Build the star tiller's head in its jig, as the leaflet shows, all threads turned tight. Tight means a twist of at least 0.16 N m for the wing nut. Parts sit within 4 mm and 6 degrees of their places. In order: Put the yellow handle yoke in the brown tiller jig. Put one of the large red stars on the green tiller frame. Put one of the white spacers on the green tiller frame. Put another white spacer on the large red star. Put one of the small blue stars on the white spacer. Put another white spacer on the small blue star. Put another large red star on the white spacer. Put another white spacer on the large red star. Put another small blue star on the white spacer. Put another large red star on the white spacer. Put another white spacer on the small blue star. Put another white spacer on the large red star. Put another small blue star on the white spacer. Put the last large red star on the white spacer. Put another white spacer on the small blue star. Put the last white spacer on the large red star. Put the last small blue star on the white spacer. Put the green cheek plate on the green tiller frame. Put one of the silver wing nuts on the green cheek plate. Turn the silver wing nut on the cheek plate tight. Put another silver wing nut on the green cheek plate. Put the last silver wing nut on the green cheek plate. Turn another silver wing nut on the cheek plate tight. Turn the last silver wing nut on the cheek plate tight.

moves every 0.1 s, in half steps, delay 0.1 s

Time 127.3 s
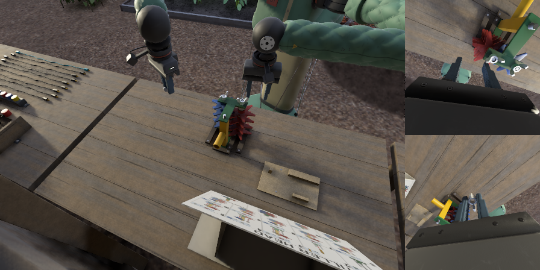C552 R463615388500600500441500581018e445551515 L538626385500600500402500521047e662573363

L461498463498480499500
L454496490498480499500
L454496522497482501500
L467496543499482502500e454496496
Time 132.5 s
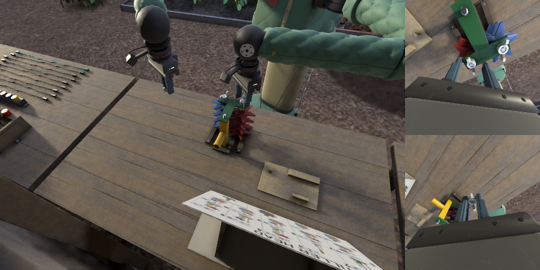C552 R463615388500600500441500581018e445551515 L526629386500600500459500591046e650575361

R545500484 L517466501498498506500
R566500475 L530458499495500511500e537490504
R586500468e540506439 L552462495493500517500
R597500464e547504433 L567472495492500520500
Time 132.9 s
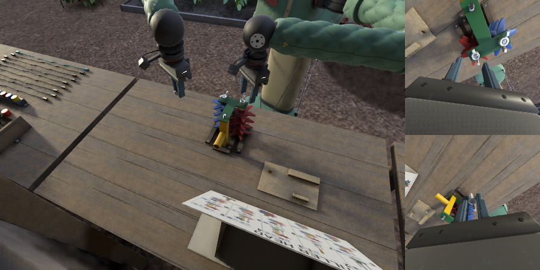C552 R477616383500600500441500581018e450550507 L532622385492600497459499591046e661573363

R599502463 L578484493490500524500
R592502466 L578490495488500523500
R581504471 L571492496489500521500
R569502474 L559494498492500519500
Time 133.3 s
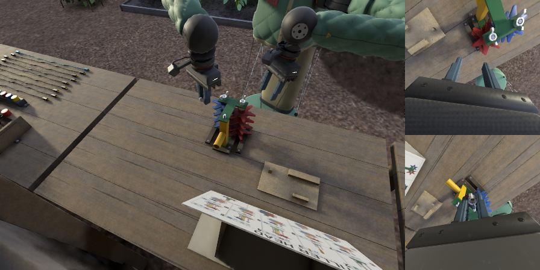C552 R497617375500600500441500581018e459550496 L549619383475596489459500591046e686577369

R556502480 L548496498494500515500
R543504485 L538496498495500511500
R530506491 L525496502497500507500
R520508493 L514496502498500506500
